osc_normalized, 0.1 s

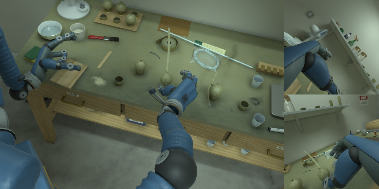R 819 335 148, 22 77 -60, 97 -8 25, 104, tips 27 10 198, 42 139 200, 11 139 200, -18 65 106. L 453 672 214, 96 -28 9, -26 -95 -18, 154, tips 26 18 196, 41 -167 199, 11 -168 200, -18 -64 107. Camera 180 -322 1246, 34 48 -80, 86 -50 7

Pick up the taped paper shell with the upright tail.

[0.008, 0.028, -0.036, -0.005, -0.001, 0.001, -0.34, 0.000, 0.000, 0.000, 0.000, 0.000, 0.000, 0.000, 0.000, 0.000, 0.000, 0.000, 0.000, 0.000, 0.000, 0.000, 0.000, 0.000, 0.000, -1.00, 0.000, 0.000, 0.000, 0.000, 0.000, 0.000, 0.000, 0.000, 0.000, 0.000, 0.000, 0.000]
